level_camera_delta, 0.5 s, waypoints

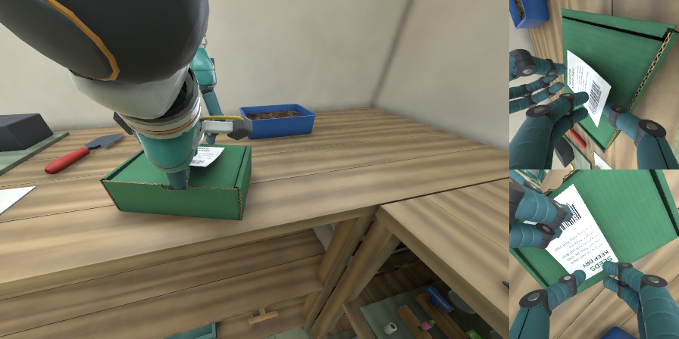R -105 141 335, 0 100 -1, -81 0 58, 22, tips 0 -20 146, 12 19 147, -12 19 146. L -114 145 244, -26 72 64, 4 67 -74, 14, tips 0 16 146, 12 -15 147, -12 -15 147. Base. Head -21 34. Camera 251, 0 56 83, 100 0 0

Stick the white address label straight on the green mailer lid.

R499529489499500500501t500499499i500500501m500500500 L500500500499500500499i500500500m500500500 B500500500
